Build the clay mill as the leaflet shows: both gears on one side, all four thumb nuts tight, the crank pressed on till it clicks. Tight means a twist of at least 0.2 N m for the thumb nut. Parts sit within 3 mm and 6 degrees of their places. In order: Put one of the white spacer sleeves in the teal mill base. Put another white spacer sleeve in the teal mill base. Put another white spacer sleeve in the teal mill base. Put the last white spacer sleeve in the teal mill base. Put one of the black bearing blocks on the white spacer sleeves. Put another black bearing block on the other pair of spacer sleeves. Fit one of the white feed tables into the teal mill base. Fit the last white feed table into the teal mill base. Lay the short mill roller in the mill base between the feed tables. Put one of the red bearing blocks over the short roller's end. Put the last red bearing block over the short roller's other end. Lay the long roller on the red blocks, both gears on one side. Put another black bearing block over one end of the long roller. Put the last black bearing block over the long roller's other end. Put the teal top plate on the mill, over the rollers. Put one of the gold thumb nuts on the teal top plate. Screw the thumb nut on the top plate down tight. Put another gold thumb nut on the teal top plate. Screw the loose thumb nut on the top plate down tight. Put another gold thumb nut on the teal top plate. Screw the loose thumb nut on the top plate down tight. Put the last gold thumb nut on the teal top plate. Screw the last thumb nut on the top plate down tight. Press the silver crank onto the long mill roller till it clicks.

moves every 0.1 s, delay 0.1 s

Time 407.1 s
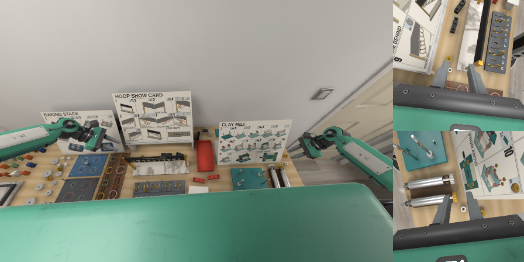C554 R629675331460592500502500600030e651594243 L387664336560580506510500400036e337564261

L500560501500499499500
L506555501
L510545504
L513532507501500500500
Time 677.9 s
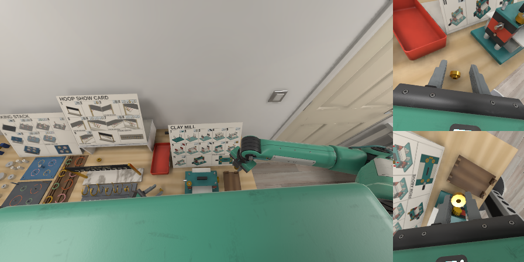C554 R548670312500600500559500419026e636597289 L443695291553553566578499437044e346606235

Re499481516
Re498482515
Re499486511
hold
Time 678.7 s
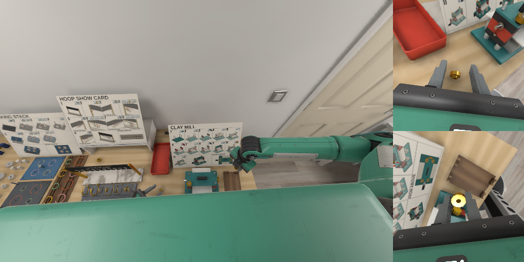C554 R547668312500600500563500422026e636589296 L443695291553553566578499437044e346606235

R486464499500471500500e492485518
R484458499500465500500e491481521
R483455498500462500500e489478523
R483455497500461500500
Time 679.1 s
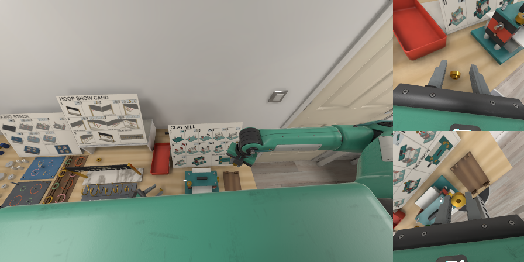C554 R540649311500600500595500467026e633581304 L443695291553553566578499437044e346606235

R483455498500461500500
R482454498500462500500
R482455498500462500500
R483455498500461500500
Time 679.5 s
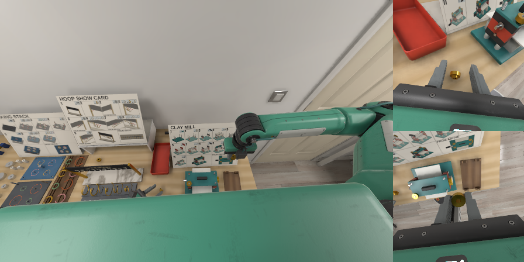C554 R532630311500600501597500524026e626572313 L443695291553553566578499437044e346606235

R483455498499462499500e482471522
R482455498499462500500e478469521
R480457498500461500500
R478461498500461500500
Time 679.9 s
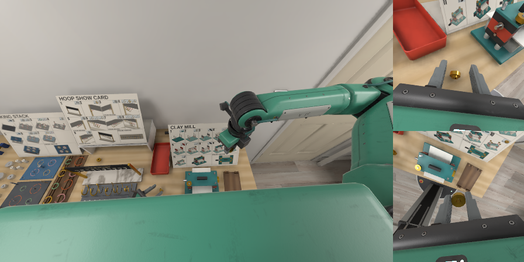C554 R525612311500600500574500567026e618559322 L443694291553553566578499437044e346606235

R474468498500462500500
R469477497499462500500
R463486497500462500500
R457492498500461500500e453495524
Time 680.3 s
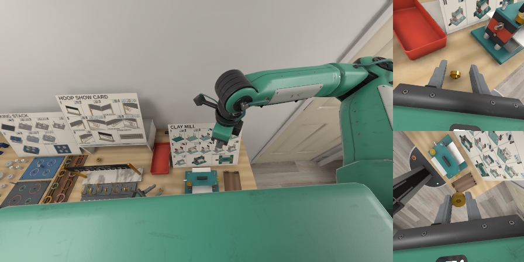C554 R512602310500600500526500597026e602553331 L443694291553553566578499437044e346605235

R454497498500461500500e448496521
R453500497500462501500
R457504496500462501500
R462507497500462501500
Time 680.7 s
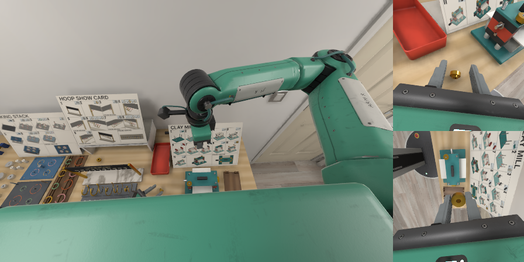C554 R491603309501600500463500593026e580554339 L443695291553553566578499437044e347606235

R471516498500461501500
R480525498500461501500
R489535499500462501500
R496541499500462500500
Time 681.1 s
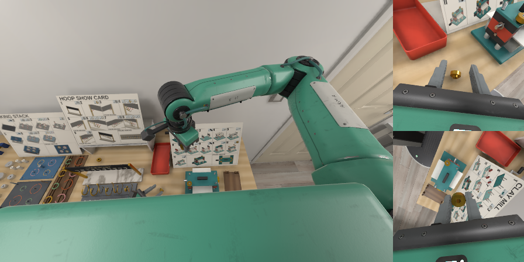C554 R482615309500600500419500559026e570561341 L443695291553553566578499437044e347606235

R500545499500461500500e500520499
R501547499500461500500
R501547499500462501500
R501547499500462501500
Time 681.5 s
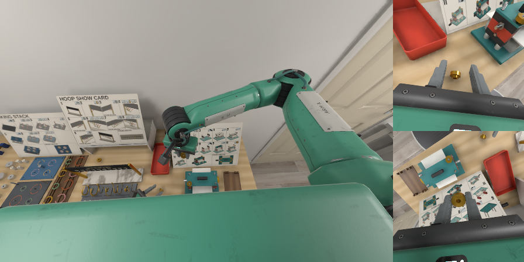C554 R482634309500600500401500513026e569571340 L443695291553553566578499437044e347606235

R501547499500462500500
R501547499500461500500
R501547499500461500500
R502547499500462501500
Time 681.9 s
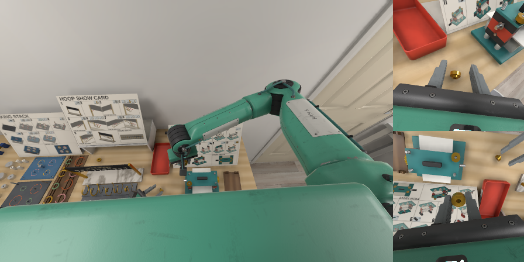C554 R482657309501600500413501451026e567578339 L443695291553553566578499437044e347606235

R502546500500462501500
R502544499500463500500
R501536499500469500500
R501527499500478500500
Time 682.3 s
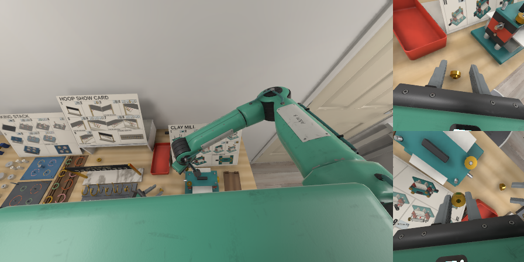C554 R482673309501600500443500418026e564584338 L443695291553553566578499437044e346606235

R501514500500488501500
hold
hold
hold
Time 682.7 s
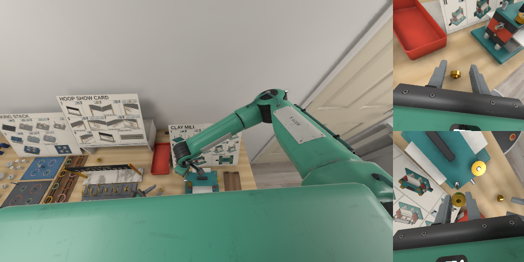C554 R482677309500600500452500412026e563585337 L443695291553553566578499437044e347606235

R501499499
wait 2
R502499500
hold
R502499499
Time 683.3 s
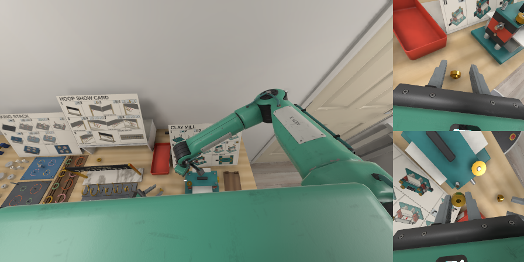C554 R482677310500600500452500412026e564585337 L443695291553553566578499437044e347606235

hold
hold
R508505495
R513510491
R511510493
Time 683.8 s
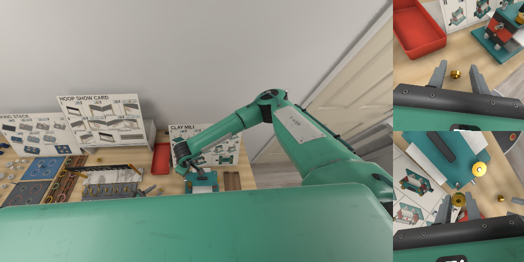C554 R485678308500600500452500412026e566586337 L443695291553553566578499437044e347606235

R505507497
R501506499
R500506499
hold
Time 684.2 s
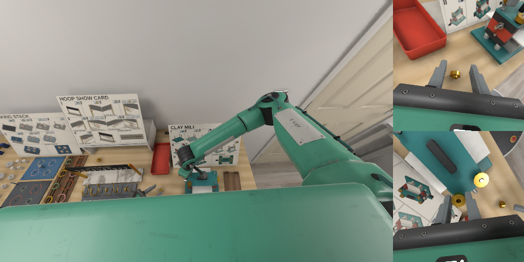C554 R486682307500600500452500412026e566588336 L443695291553553566578499437044e347606235

R501501499
hold
hold
R501503499
R501507499500503500500
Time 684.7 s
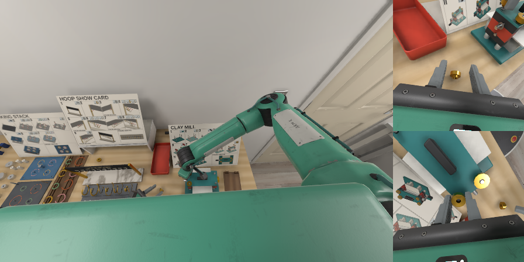C554 R486683307500600500452500412026e565588336 L443695291553553566578499437044e346606235

R501506499501522500500
R501504499500544500500
R501504499500555500500
R501504499500557500500
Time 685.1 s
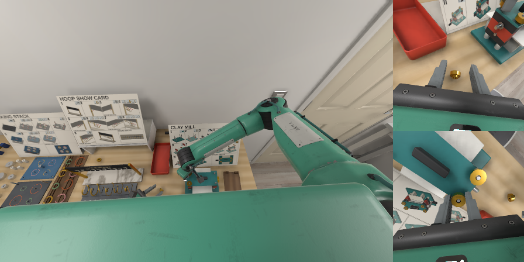C554 R486684307500600500415500448026e569596333 L443695291553553566578499437044e346606235

R501504499500557500500
R501504499500557500500
R501504499501557500500
R501503499501557500500
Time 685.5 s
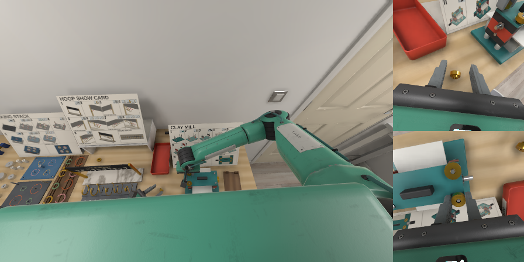C554 R486684307500600500404500527026e574606327 L443695292553553566578499437044e346606235

R501503499500557500500
R501503499500557501500
R501503499500557501500
R501503499500557500500
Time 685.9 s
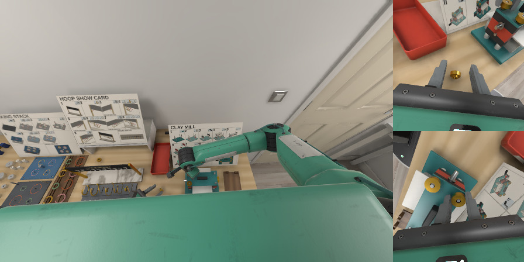C554 R486684307500600500446500584026e577617319 L443695292553553566578499437044e346606235

R501503499500557500500e504530473
R501503499501557501500
R500503498501557501500
R500503498500557500500
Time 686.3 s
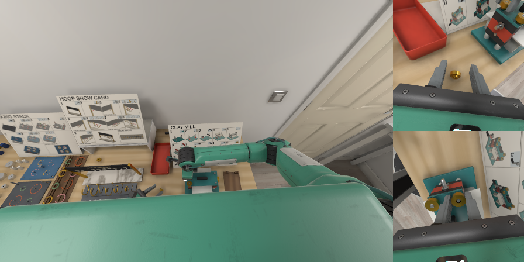C554 R486684308500600500535500593026e579629308 L443695292553553566578499437044e346606235

R500503498500557500500
R500503498500557500500e498517479
R500503498500557500500e499506492
R500503498500557500500e500502498
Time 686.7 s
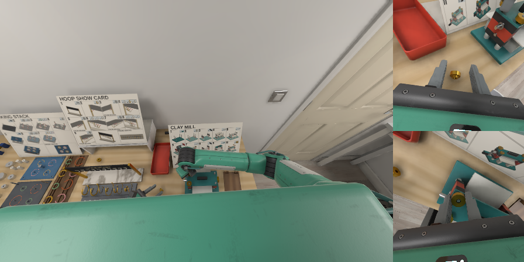C554 R486684308500600500589500546026e578635301 L443695292553553566578499437044e346606235

R500503498500557500500e500500500
R500503498500557500500e500502497
R500503498500557500500e500502498
R500503498500554500500e500501500
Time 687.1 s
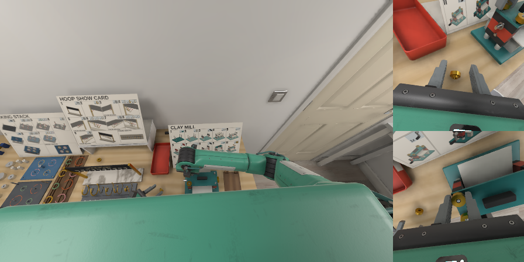C554 R486684308500600500590500456026e578636300 L443695292553553566578499437044e346606235

R500503498500534500500
R500503498500513500500
hold
hold
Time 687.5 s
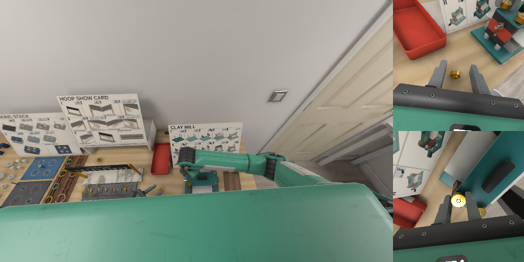C554 R486684308500600500573500431026e578636300 L443695292553553566578499437044e346606235

R500503498500500500514
R500503498500500500510
hold
hold
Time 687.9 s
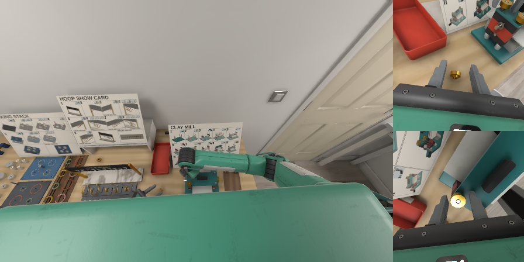C554 R486685307501600500573499431036e578636299 L443695291553553566578499437044e346606235

R501498499501496500500
R501499499500476500500
R501499500500454500500
R501499500500444500500
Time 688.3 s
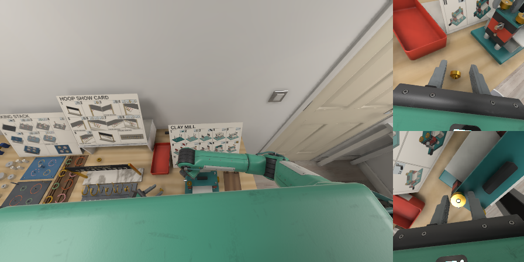C554 R486685307501600500592500460036e578632305 L443695292553553566578499437044e346606235

R502499500500442500500
R502499499499441500500e499471529
R502498499499441500500
R501498499500442500500
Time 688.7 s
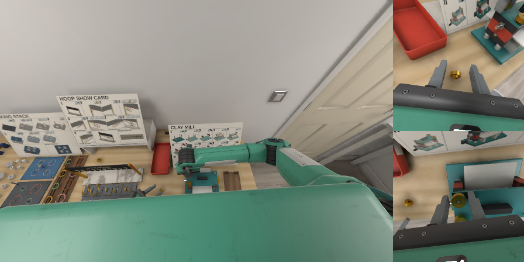C554 R486685307501600500594499533036e578620316 L443695291553553566578499437044e346606235

R501499499500442500500
R502499499499441500500
R502499499499441500500e492471521
R501499499499442500500
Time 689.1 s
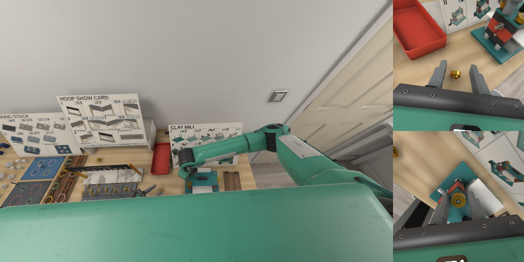C554 R486685307500600501526499597036e575609325 L443695291553553566578499437044e346606235

R501499499499442500500
R501498499499441500500
R501498499500441501500e487470516
R502499499500441500500
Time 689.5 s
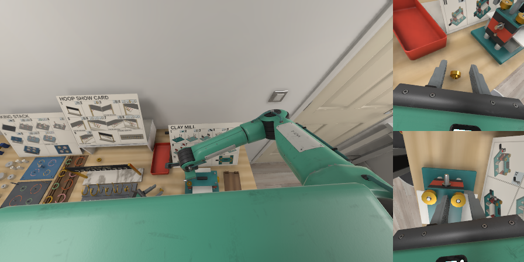C554 R486684307500600500453500588036e570597332 L443695291553553566578499437044e347606235

R502499499500441500500
R501499500499441500500
R501498499499442500500
R501499500500442500500
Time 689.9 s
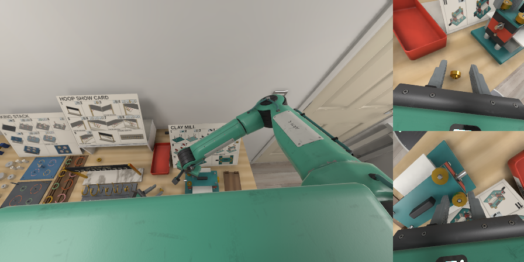C554 R486684307500600500401500510036e563585337 L443695291553553566578499437044e347606235

R501499499500445500464
R502499499500465499500e487482505
R504499499
L502499499
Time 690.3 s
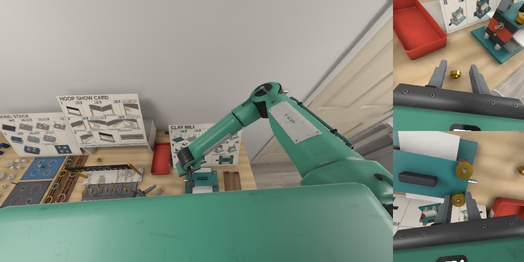C554 R486684307500600500409500459025e558578339 L444695291553553566578499437044e347606235

R503499499500504500500
R503499499500524500500
R503499499500546500500
R503499499500558500500
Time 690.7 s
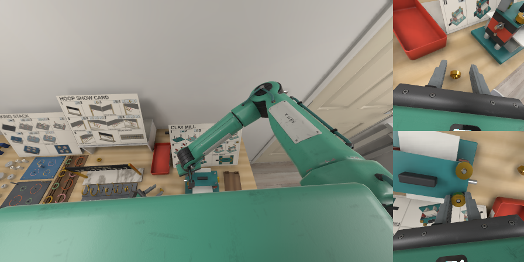C554 R486684307500600500402500480025e562583338 L444695291553553566578499437044e347606235

R503499499500560500500
R503499499500560500500
R502499499500560500500
R502499499500561500500e514525488
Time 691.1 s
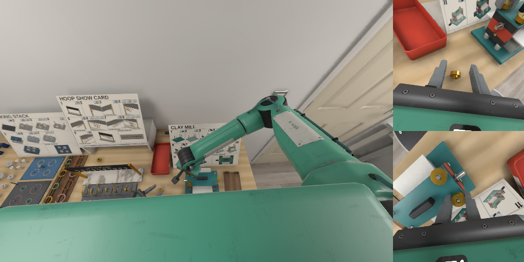C554 R486684307500600500428500569024e569594333 L444695291553553566578499437044e347606235

R502499499501561500500
R502499499501560500500
R502499499500560500500
R502499499500560500500
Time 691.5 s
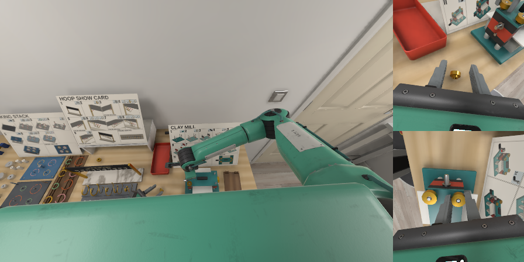C554 R486684307500600500506500600024e574605327 L444695291553553566578499437044e347606235

R502498499501560500500
R502498499501560500500
R502498499500559500500
R502498500500559500500
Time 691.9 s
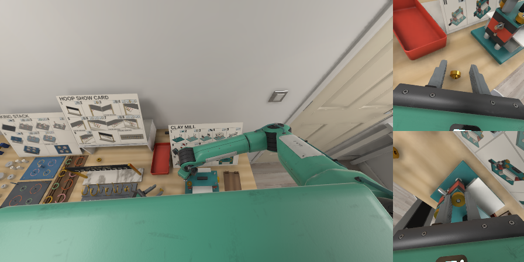C554 R486684307500600500573500568024e578617318 L444695291553553566578499437044e347606235

R502498500500560500500
R502498500501559500500
R502498500501559500500
R502498500500559500500e499523474
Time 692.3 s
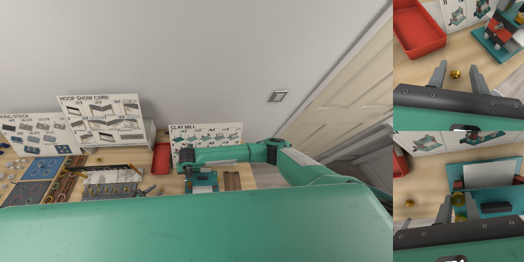C554 R486684307500600500599500488024e579629307 L444695291553553566578499437044e347606235

R502498500500555500500
R502498500500535500500
R502498500500513500500
hold
